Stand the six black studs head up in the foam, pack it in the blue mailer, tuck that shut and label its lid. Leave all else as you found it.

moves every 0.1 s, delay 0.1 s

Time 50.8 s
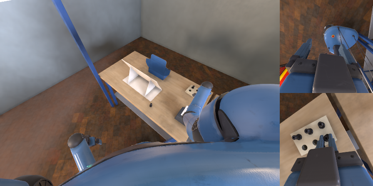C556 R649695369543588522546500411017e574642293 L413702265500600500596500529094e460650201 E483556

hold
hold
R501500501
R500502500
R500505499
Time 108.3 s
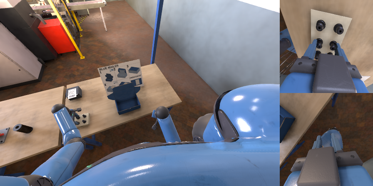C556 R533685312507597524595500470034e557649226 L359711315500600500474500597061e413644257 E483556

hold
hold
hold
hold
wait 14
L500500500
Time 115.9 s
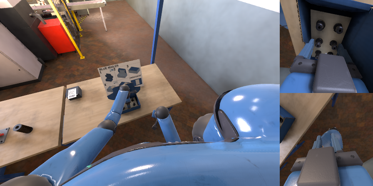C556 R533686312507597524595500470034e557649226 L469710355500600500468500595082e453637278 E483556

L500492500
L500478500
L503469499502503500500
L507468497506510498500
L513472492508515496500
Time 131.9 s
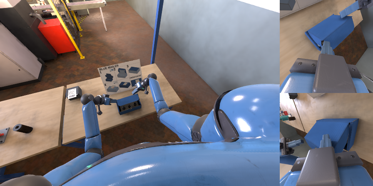C556 R482683368431571484564570531000e538644299 L451672341552576540584465458000e438653244 E483556

R501503498 L541498492509489490500
L540504496508488491500
L540511500508488491500
R500502499 L538515503509489491500
R500503499 L533518505509490492500
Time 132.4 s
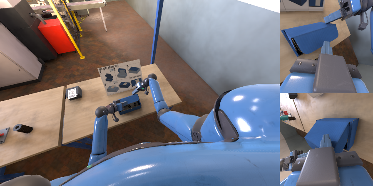C556 R482684367431570484564570531000e538644298 L474673338552559562585456471000e442655223 E483556

R501504498 L520522505511494496500
R501505497 L506525503513498501500
R502506495 L499529502513499504500
R503508492 L499532501512500505500
R503508491 L499530502511500504500
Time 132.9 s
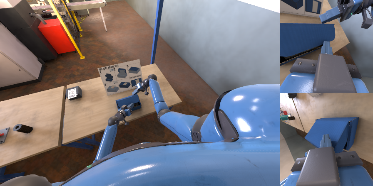C556 R483685366431571484564570531000e538645297 L483686340548542577586459469000e441655216 E483556

R503508492 L498526503509500503500
R503508492 L498524505508500503500
R503508492 L497521506506500503500
R503508492 L498512503503500502500
R503508492 L500503499
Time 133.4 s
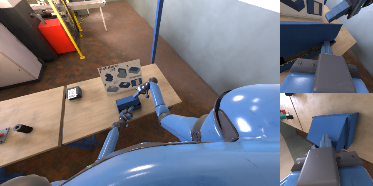C556 R484689362431571484565570531000e539647292 L482700342546530583588469463000e441655219 E483556

R503510491 L501499496
R503511492 L501498494
R503512492 L500495491
R503514492 L499491487
R503514493 L498487486
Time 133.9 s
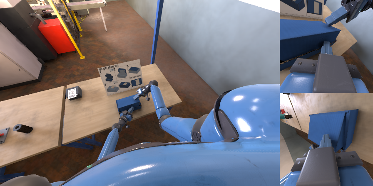C556 R485694358431570484564570531000e540649289 L482700339546530584588470463000e441655216 E483556

R503514494 L496483488
R502514496 L493480491
R502513497 L490480494
R501511498 L489481497
R501510498 L490483499
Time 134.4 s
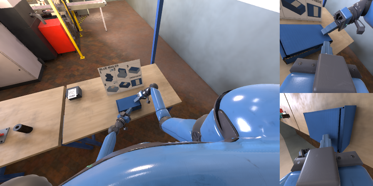C556 R486701356431570484564570531000e540649287 L479691333546530584588470463000e439654208 E483556

L494489500
hold
hold
hold
hold
R501482499
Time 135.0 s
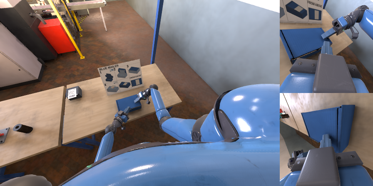C556 R486703356431570484564570531000e540649287 L476686333546530584588470463000e440653206 E483556

R501461499
R500451500
R499454499
R499471500
hold
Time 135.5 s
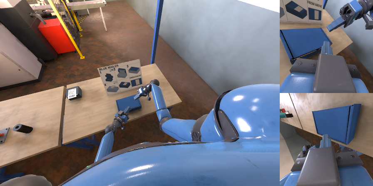C556 R487685355431571484565570531000e540650286 L476686333546530584588470463000e440653206 E483556

hold
hold
hold
hold
B500502497
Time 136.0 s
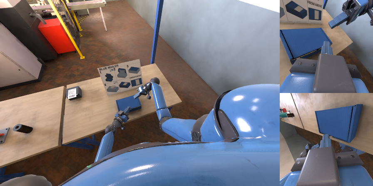C556 R487683355431571484564570531000e540650287 L476686333546530584588470463000e440653206 E483556

B498507487
B496515474
B495524461
R498498498500500500500 B494531450
B493536441
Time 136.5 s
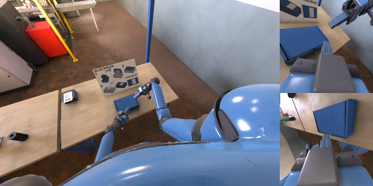C556 R486683355431570483564570531000e539650288 L476686333546530584588470463000e441653205 E483556

B493540434
B493543429
B493544427
B493543428
B493541432
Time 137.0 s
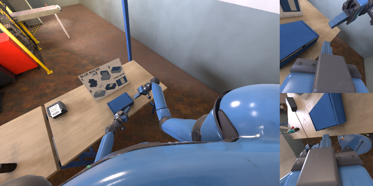C556 R486682356431570483564570531000e540650289 L476686333546530584588470463000e442653206 E483556

B493537439
B494531447
B495525458
B496517471
B498509484
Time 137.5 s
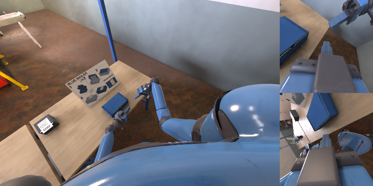C556 R487682356431571484564570531000e541650288 L476686333546530584588470463000e442653207 E483556

hold
hold
hold
hold
hold
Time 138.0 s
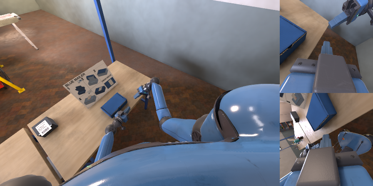C556 R486682355431570483564570530000e540650287 L476686333546530584588470463000e439653206 E483556

L480503507499493499530
L460506514498485498500
L454507515498483498500
L453507514499483498500
L451506512500482498500
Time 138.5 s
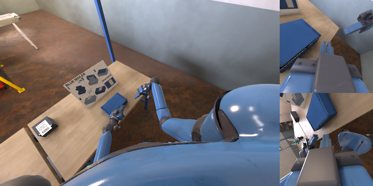C556 R487682356431570483564570531000e540650287 L460689339529531590593467482012e442653207 E483556

L450504509500482497500
L449504506501482496500
L448504504502482497500
L448503502502482497500
L448502501503482496500
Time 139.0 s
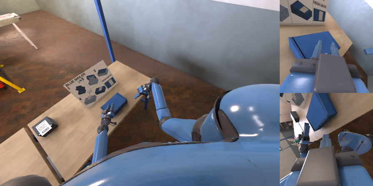C556 R487682356431570483564570531000e540650287 L433691343500529596592462512030e444654210 E483556

L448502498504483496500
L447501495504483496500
L447501492505483496500
L447500491506483496500
L447500488506483496500
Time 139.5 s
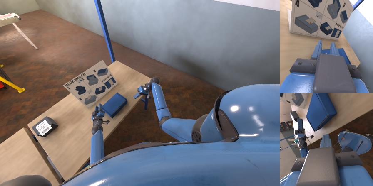C556 R487682356431570483564570531000e540650287 L405692341472522593580453536030e446654213 E483556

L447500486507484496500
L448500483508485495500
L448499481509485495500
L448499478510486496500
L449500476511487495500
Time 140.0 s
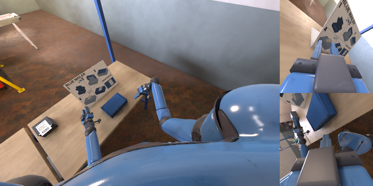C556 R487682356431570483564570531000e540650287 L377691333447513584563440549030e446655218 E483556

L451500475512488494500
L452500473512488494500
L454501471512489494500
L456501470513490494500
L458503469514491493500
